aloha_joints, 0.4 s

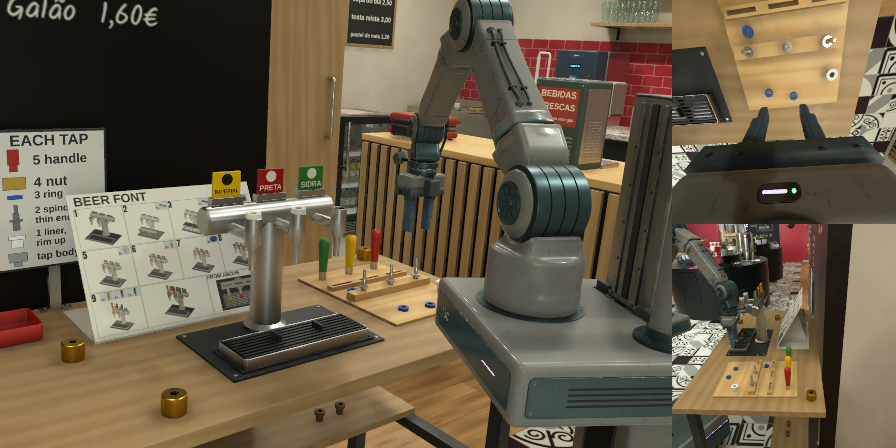R joints 83 40 -5 94 5 46 -31, 95 -548 198, 1 1 -100, -86 -50 -1, 44. Torso joints 565. Base. Camera 531 971 581, -15 -96 -24, -99 14 6
[1.451, 0.705, -0.084, 1.647, 0.088, 0.799, -0.534, 0.40, 0.565, 0.000, 0.000, 0.000]

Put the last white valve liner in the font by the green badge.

[1.575, 0.912, -0.077, 1.441, 0.096, 0.793, -0.648, 0.40, 0.565, 0.000, 0.000, 0.000]
